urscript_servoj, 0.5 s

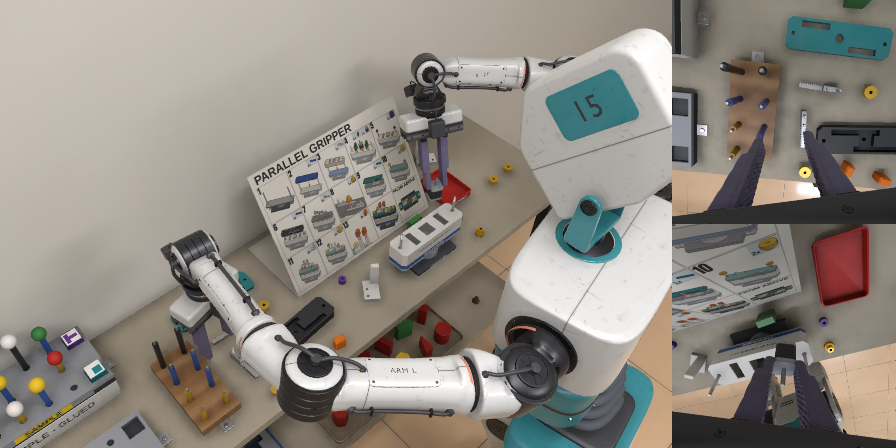R joints 101 41 -93 83 -63 101 81, 453 -206 1008, -30 17 -94, -59 -80 5, 28. L joints 107 47 -110 66 104 -89 20, 561 390 982, 0 0 -100, 7 -100 0, 52. Torso joints 357. Base. Camera -45 795 2070, 42 -53 -74, -79 -62 0
servoj([1.7550, 0.7221, -1.6319, 1.4407, -1.1069, 1.7590, 1.4072]) # right
rq_move(200) # right
servoj([1.8745, 0.8230, -1.9128, 1.1439, 1.8078, -1.5478, 0.3502]) # left
rq_move(152) # left
set_torso([0.357])
set_base([0.000, 0.000, 0.0000])

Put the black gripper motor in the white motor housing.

servoj([1.7407, 0.5098, -1.6310, 1.3480, -1.0152, 1.8503, 1.1306]) # right
rq_move(255) # right
servoj([1.8713, 0.8249, -1.9131, 1.1469, 1.8073, -1.5431, 0.3509]) # left
set_torso([0.360])
set_base([0.000, 0.000, -0.0002])
